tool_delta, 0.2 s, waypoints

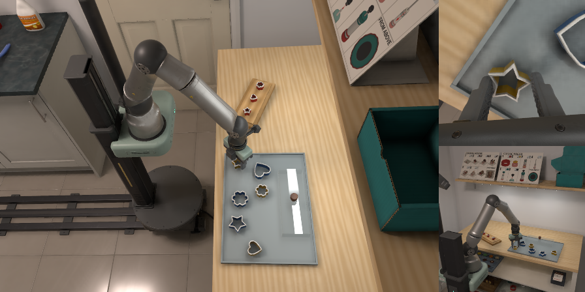R -6 1175 735, 0 100 0, 65 0 -76, 44. Camera 2087, -6 82 57, 100 7 0

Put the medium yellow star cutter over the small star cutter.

R500500500500500499490
